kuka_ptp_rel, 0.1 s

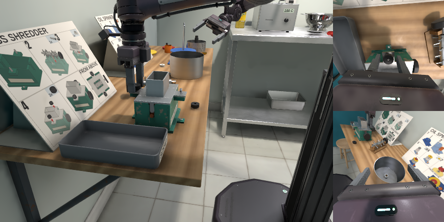R joints -20 32 21 82 -72 16 154, 398 -308 184, 54 74 -41, 84 -42 35, 110. L joints 24 13 -6 60 -66 -75 -118, 522 238 107, -1 1 -100, -6 -100 -1, 46. Torso joints 946. Base. Camera 247 871 351, 25 -87 -43, -96 -28 1

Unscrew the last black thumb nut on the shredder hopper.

L: PTP_REL {A1 0.06, A2 0.00, A3 0.05, A4 -0.04, A5 -0.07, A6 -0.04, A7 0.02}
L: GRIP(17.1)
